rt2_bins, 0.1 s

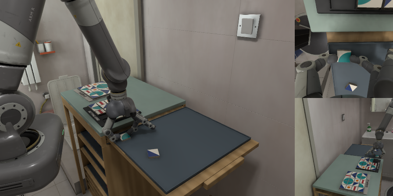R 374 193 843, 3 1 -100, 96 29 3, 32, tips 0 -29 159, 30 124 157, 0 26 161, -30 123 158. Base. Camera 285 -550 1341, 23 88 -41, 96 -27 -3

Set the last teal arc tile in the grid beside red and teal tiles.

0 128 128 128 128 128 128 205 128 128 128 128 126 130 128 128 128 128 127 130 128 128 128
